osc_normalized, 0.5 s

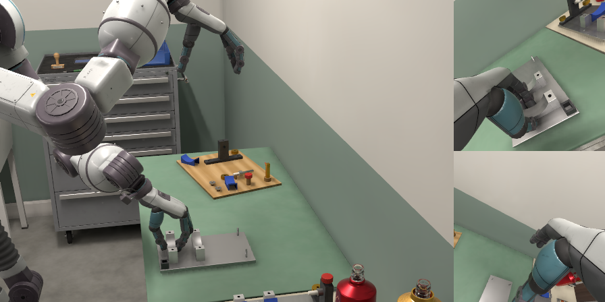R 700 -123 523, 0 0 -100, 100 0 0, 119, tips 21 -14 152, 30 130 154, 6 130 155. L 582 -183 36, 0 -1 -100, -99 -15 0, 19, tips 22 -38 153, 34 -76 154, 9 -77 154. Camera 699 -1644 892, 3 93 -37, 100 -3 -2

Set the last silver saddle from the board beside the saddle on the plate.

[0.000, 0.000, 0.000, 0.000, 0.000, 0.000, -1.00, 0.000, 0.000, 0.000, 0.000, 0.000, 0.000, 0.000, 0.000, 0.000, -0.004, 0.000, -0.019, 0.000, 0.000, 0.000, 0.70, -0.014, 0.124, 0.037, 0.016, -0.082, 0.027, 0.004, -0.060, 0.023]
